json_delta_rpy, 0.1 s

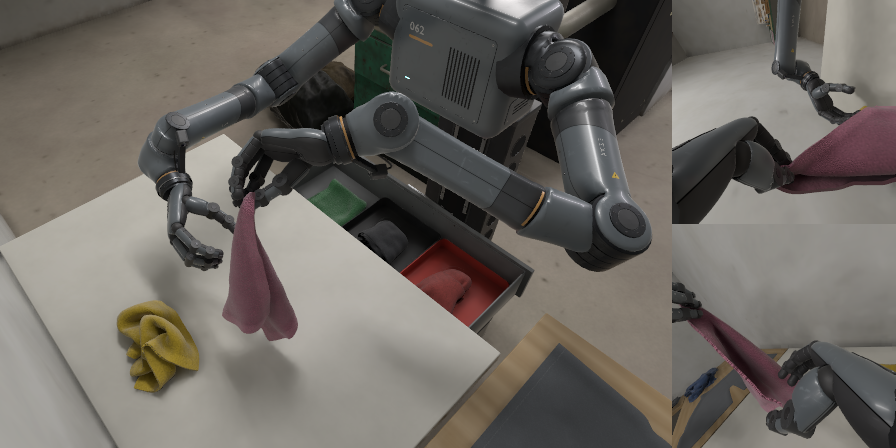R 641 -43 305, -40 85 -35, 90 43 -1, 46, tips 16 15 124, 26 78 125, 6 78 125, -15 78 121. L 636 60 478, 89 6 -45, -12 99 -10, 0, tips 15 -39 124, 24 -51 125, 6 -51 126, -13 -48 121. Base. Camera 872 490 953, -46 -49 -74, -73 69 0

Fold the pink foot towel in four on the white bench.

{"right": {"position": {"x": -2.0, "y": 6.9, "z": -1.9}, "grip": 0.47, "thumb": {"thumb_x": -0.1, "thumb_y": 1.2, "thumb_z": 0.0}, "index": {"index_x": 0.4, "index_y": -1.2, "index_z": 0.0}, "ring": {"ring_x": -0.3, "ring_y": -1.2, "ring_z": 0.0}}}
